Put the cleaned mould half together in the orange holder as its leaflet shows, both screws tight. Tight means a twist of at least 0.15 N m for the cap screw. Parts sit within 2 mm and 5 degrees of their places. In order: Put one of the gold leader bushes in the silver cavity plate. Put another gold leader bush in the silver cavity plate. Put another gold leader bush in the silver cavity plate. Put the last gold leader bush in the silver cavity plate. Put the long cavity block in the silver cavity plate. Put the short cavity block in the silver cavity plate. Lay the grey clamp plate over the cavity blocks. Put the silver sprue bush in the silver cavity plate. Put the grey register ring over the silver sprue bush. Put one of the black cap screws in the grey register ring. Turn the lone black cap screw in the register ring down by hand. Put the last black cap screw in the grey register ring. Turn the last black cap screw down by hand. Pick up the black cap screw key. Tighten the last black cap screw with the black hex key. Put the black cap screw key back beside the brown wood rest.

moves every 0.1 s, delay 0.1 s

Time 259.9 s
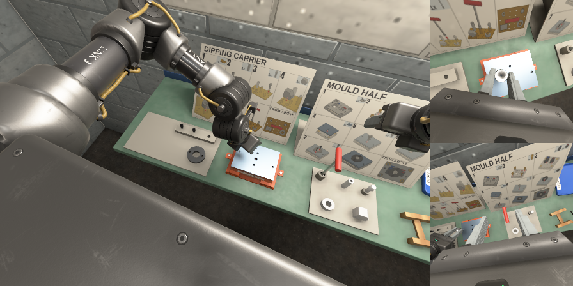C559 R597596315521582553593500463060e631509259 L534655340536588532567500426026e465561353 E525558

L519510487500506500500
L510510493
L505509496500502499500
L501507498
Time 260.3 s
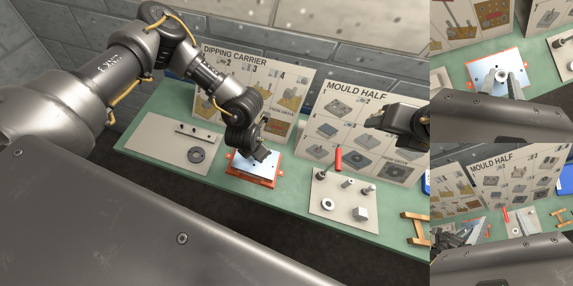C559 R597596315521582553593500463060e631509259 L541659335538588530562500421026e473565351 E525558

L499504500
hold
L500500500
hold
